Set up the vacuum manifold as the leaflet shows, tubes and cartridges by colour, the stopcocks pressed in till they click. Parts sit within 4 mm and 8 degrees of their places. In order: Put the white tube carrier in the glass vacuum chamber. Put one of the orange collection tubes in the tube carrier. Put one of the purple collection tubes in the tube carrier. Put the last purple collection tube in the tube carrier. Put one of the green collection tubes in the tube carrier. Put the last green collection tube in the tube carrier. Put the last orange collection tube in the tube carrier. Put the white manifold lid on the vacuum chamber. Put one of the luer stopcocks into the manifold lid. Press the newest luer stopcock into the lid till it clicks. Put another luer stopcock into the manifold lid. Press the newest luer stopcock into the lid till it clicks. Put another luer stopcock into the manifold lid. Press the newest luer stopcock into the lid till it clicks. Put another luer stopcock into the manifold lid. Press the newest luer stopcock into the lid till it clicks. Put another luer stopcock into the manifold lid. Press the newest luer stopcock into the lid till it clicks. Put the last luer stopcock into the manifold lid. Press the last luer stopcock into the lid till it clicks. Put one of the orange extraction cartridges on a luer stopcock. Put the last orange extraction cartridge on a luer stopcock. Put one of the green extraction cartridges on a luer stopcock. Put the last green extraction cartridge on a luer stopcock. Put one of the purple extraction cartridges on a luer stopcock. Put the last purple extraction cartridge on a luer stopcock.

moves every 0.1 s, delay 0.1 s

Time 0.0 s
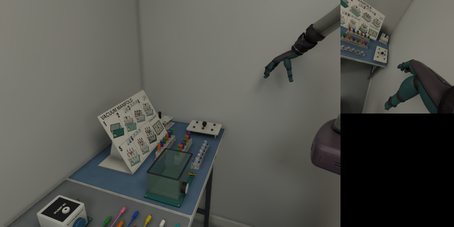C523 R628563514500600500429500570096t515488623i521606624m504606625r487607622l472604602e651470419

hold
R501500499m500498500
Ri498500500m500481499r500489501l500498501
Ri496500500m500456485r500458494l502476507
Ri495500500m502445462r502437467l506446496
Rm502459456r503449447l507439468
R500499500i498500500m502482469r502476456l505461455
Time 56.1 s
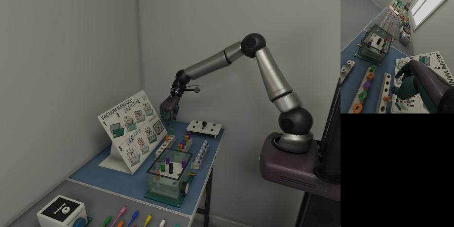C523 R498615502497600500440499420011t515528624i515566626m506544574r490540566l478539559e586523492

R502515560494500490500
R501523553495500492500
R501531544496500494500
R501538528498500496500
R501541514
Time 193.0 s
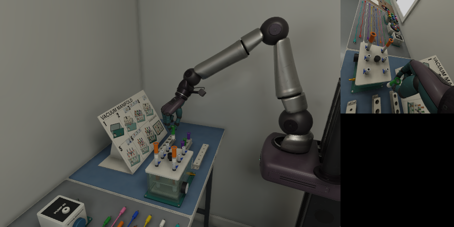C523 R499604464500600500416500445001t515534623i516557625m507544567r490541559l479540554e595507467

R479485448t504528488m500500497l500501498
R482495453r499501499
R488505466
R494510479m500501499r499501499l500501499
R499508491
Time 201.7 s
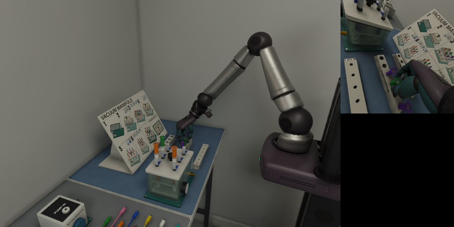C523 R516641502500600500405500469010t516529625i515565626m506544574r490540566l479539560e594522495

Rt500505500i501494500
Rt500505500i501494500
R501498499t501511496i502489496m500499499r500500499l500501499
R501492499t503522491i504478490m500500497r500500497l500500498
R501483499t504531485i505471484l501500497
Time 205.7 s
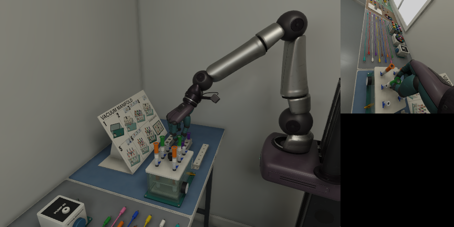C523 R506601434498600498416497445001t516535624i516558625m506545563r490543556l478542551e603503456

R503501501501500502500
R503502500
R502504500
R501505500
R501506501
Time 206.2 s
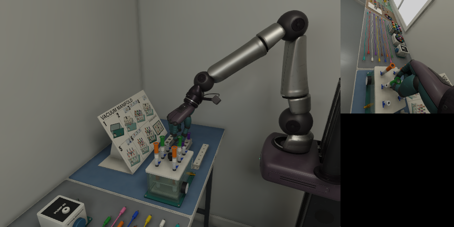C523 R506602434497600499416496445001t516535624i516558625m506545563r490543556l478542551e604503456

hold
hold
hold
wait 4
R502502500
R502505500
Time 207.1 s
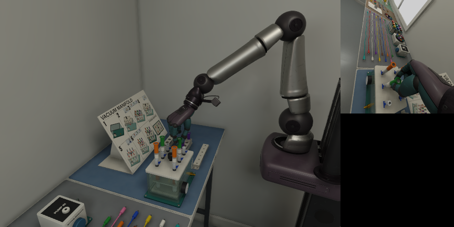C523 R506603434497600499416496445001t516535624i516558625m506545563r490543556l478542551e603503457

R502509500
R502512500
R503514500
R503513501
hold
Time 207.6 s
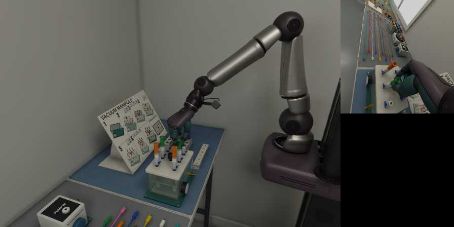C523 R506606434496600499416496446001t515535624i516558625m506545563r490543556l478542551e601504458

hold
hold
R502501500
hold
hold
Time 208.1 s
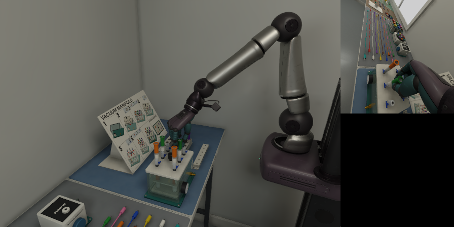C523 R507608434496600499416496445001t515535624i516558625m506545563r490543556l478542551e600504459

Rt502521492i504479491
R502500501t500506498i501494498
Rt500499500i500501500
Rt500497500i499503500
Rt500495500i499505500m500500501
R501499500t500489500i499510500m500501503r500499502l500500503
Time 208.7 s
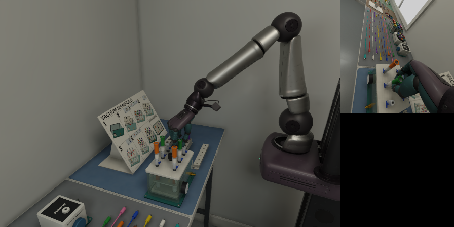C523 R507608434496600499416496445005t515533624i515561626m506545563r490543556l478542551e600504459

R501491500t500492500m500499507r500498506l501498505
R501482500i500505500m500499504r500498504l501498506
R502470501m500498506r500498506
R502463504i500499500r500499505
R501468513m500499504r500499505l500500502
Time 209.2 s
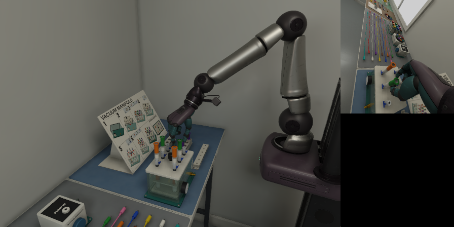C523 R507601434496600499416496445018t515524624i515570626m506543570r490540562l478540557e603503456

R500479524m500500502r500500502
R500495539500500499500m500500502r500500501
R501507551m500501502l500499501
R503516559500500499500
R505519562501500499500
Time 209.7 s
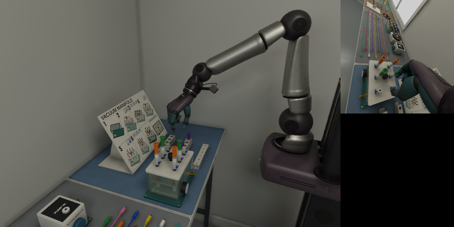C523 R506596449497600499416497445017t515524624i515570626m506543574r490540566l478539559e606503456

R507521562l501500500
R509522561501500499500e486508524
R510524560500500499500
R510527558
R510533555501500499500
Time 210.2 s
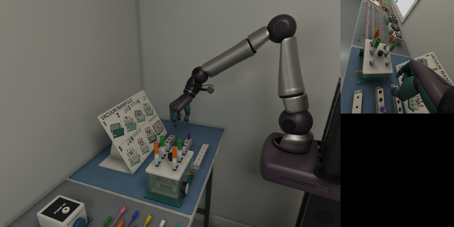C523 R509606476499600499416499445018t515524624i515570626m506544574r490540566l479539560e601506467

R510539549501500499500
R509548537
R507554525
R504556513
R502552505
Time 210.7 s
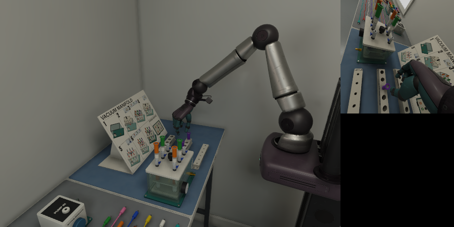C523 R513626494500600500416500445018t515524624i515570626m506544574r490540566l479539560e594514484

R501541500
R501528499
R501515499
hold
hold
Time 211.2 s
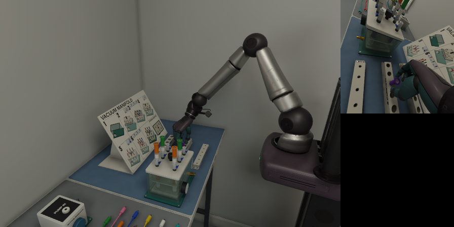C523 R513641495500600500416500445018t515524624i515570626m506544574r490540566l479539560e589523494

R501499500
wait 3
Rt500504501i500494500
R501500499
Rt500504500i500494500
Rt500506500i501493500
Rt500506500i501494500
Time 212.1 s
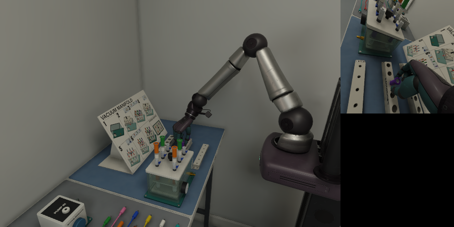C523 R513641495500600500416500445011t515527625i515564626m506544574r490540566l479539560e589523494

Ri501493500
Rt500506500i501493500
R501498500t501511497i502488496m500500499r500500499l500500499
R501492500t502522491i504478489m500500497r500500497l500500497
R501483500t504531485i506470483
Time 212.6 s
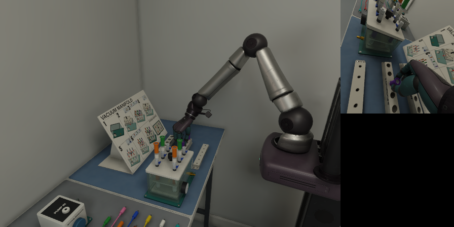C523 R513641495500600500416500445003t515532625i516558627m506544574r490540566l479539559e589523494

R501467499m500500497r500500497l501500497
R500455498t504531486i505470485m500500497r500500497l501501498
R497445493m500500497l501501498
R494441487m500500497r500500497l500500498
R488444476
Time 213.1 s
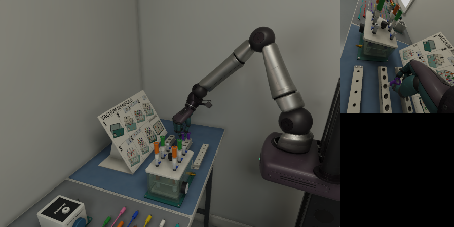C523 R512627494500600500416500445001t515534624i516557626m507544569r491540561l479540555e593516486

R483450466499500500500m500500497r499500497l500500498
R479459456499500501500
R477467450
R477474446499500502500t505530487m500500497r500501499l500501499
R477479444
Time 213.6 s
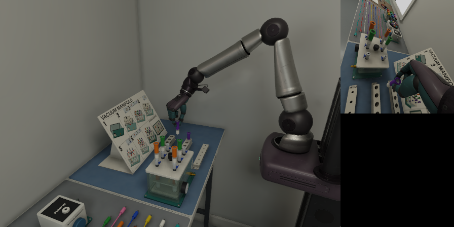C523 R505606479499600500416499445001t515534624i516557626m507544566r490540558l479540553e597508471

R480484446
R484489452499500501500m500501499r500501499l500501499
R489496465
R494502478
R498504490r500502499
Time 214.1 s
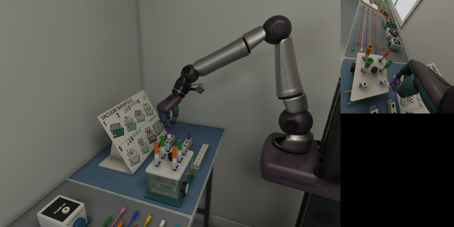C523 R496599456498600499416497445002t515534624i516557626m507545563r490541557l478542551e595507464

hold
hold
hold
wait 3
R501500500
R501501500
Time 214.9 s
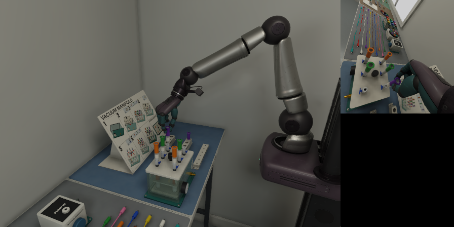C523 R495601454497600498416497445002t515534624i516557626m507545563r490543556l478542551e594507464

R501503500
R501504500
R501505500
R501505500
hold
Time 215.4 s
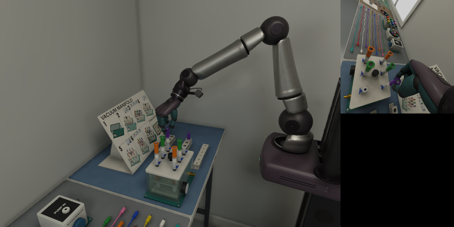C523 R494602454497600498416497445002t515534624i516557626m507545563r490543556l478542551e593507465

hold
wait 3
R502502501
R502505501
R502509501
R503512500
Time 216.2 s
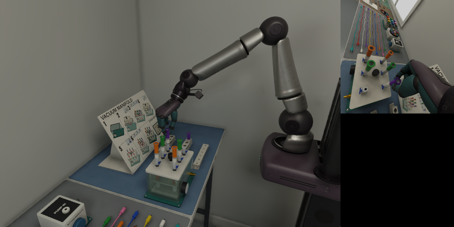C523 R495603454497600498416497445002t515534624i516557626m507545563r490543556l478542551e593508465

R503514500
R503512500t506530487i506470484
R502507501
R502503501
hold
